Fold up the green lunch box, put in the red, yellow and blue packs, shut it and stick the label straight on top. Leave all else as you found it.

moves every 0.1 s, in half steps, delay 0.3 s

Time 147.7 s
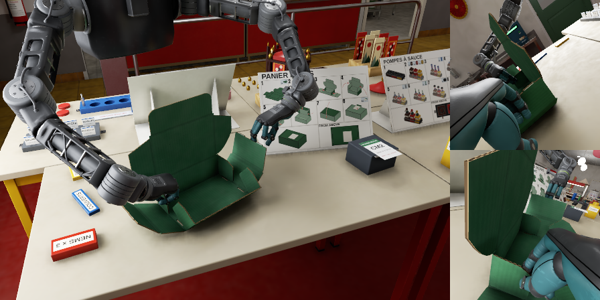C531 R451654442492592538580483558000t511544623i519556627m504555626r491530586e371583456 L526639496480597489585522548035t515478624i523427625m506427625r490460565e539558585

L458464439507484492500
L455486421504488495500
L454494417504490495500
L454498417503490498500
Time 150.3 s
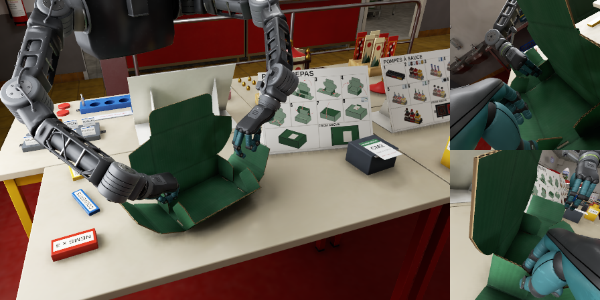C531 R451654442495594534579484559000t511544623i519556627m504555626r492529571e369583456 L512633467496600498577505564031t515477624i524430626m506430625r490460565e531548563

R498506501499500498500 L502546499t500496500i500506500m500505500
L500542500t500496500i500506500m500505500
L500526500t500496500i500506500m500505500
Lt500496500i500506500m500505500
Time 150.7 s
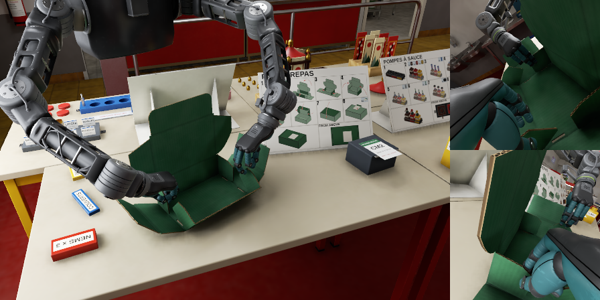C531 R451654442498595530579483559000t511544623i519556627m504555626r492529571e365583456 L511645465497600498577503563022t515473624i524437626m506436625r490460565e526557558

L500500500t500496500i500506500m500505500
Lt500496500i500506500m500505500
Lt500496500m500505500
Lt500496500m500505500
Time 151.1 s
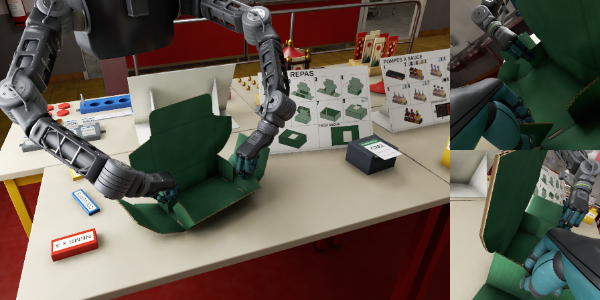C531 R451654442499596530579483559000t511544623i519556627m504555626r492529571e365583456 L512650465497600498577504563010t515469624i524444626m506442625r490460565e524561557

Lt500495500m500504500
L498502501t500499500i499502499m500501500
L492506509t501488496i498509497m500506497r500499499
L485512519t503475489i496515494m499512493r500500497
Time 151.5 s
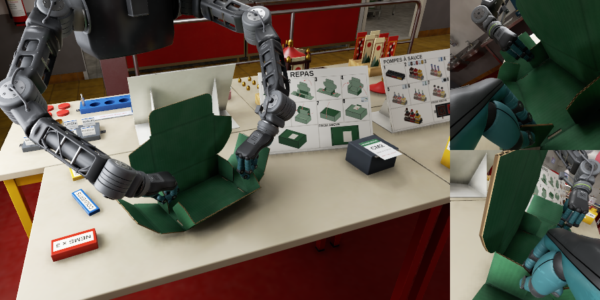C531 R451654442499596530579483559000t511544623i519556627m504555626r492529571e365583456 L512650465497600498577503563001t515465624i524449626m506447626r490460565e524561557

R497504502 L478516527t505466483i494518492m498515490
L477520530m498514491r500500497
L476524528t505465482m498514492r500500497
L479528526t505466483m498513493
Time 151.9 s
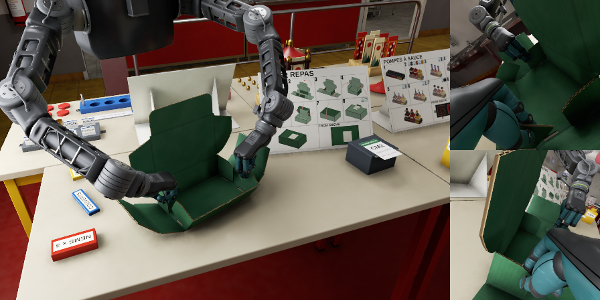C531 R451654442499596530579483559000t511544623i519556627m504555626r492529571e365583456 L510651467497600498577503564000t515463624i526452625m507450624r490460564e525561558

L483528521t506466483i493516492r500500497
R498504501501500502500 L488526517
R497504500506500505500 L493524513r500499497
R498504497511500512500 L496522511
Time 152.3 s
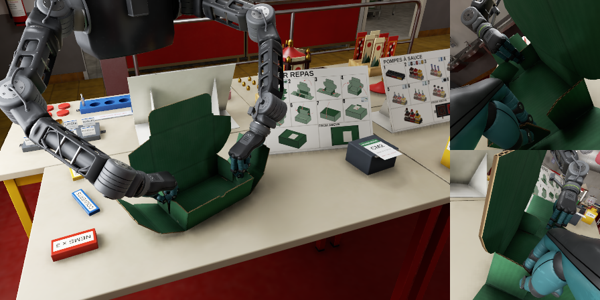C531 R451654442499596530579483559000t511544623i519556627m504555626r492529571e365583456 L506654471498600497577504564000t514463624i525452625m505451623r490460560e528560562

R496504495515498513500
R496504495515498513500 L501514504i493518491m500513494r499499499
R496504498510500510500
R497504500504500505500
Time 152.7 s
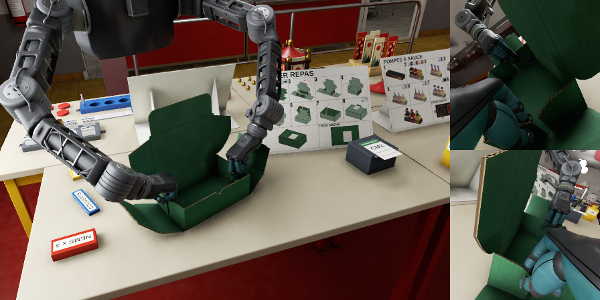C531 R450654441494594535579483558000t511544623i519556627m504555626r492529571e368583456 L504656473498600497577504563000t514463624i524452625m505450623r490459557e528561563

Lr500498499
hold
hold
Rr499501505
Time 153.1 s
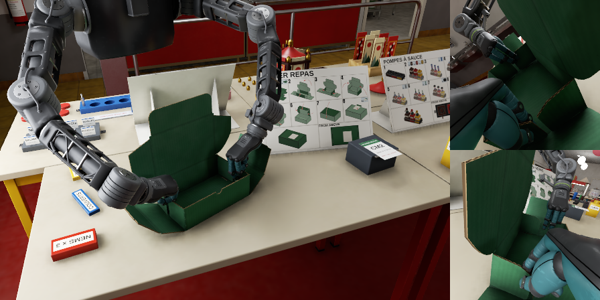C531 R450654441490591540580483558000t511544623i519556627m504555626r492529571e374584457 L504656473498600497577504563000t514462624i524452625m505450624r489458557e528561562

hold
hold
Rm501488494r500502504
Rr500503503 Lt507466482i493519490
hold
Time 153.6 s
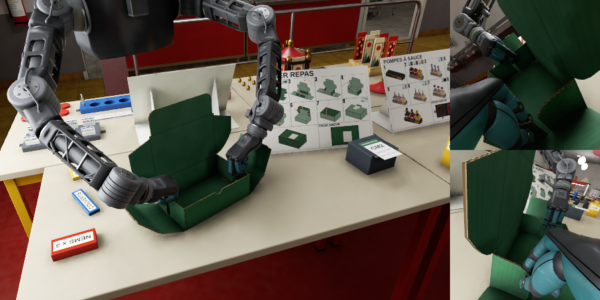C531 R450654441490591540580483558000t511544623i519556627m504555626r491530575e374584457 L504656473498600497577504563000t514462624i524452625m504450624r490456556e528561562

hold
hold
hold
R498506501
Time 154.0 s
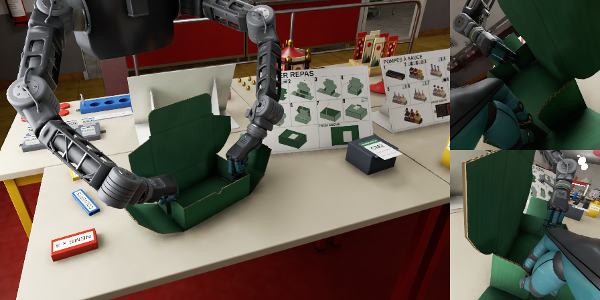C531 R450654441490591540580483558000t511544623i519557627m505556626r491532578e373584457 L504657473498600497577504563000t514462624i524451625m504450624r490456556e528561562

R498510501502500503500
R497512502504500505500
R496514501504500505500r501497497
hold
Rr501499499
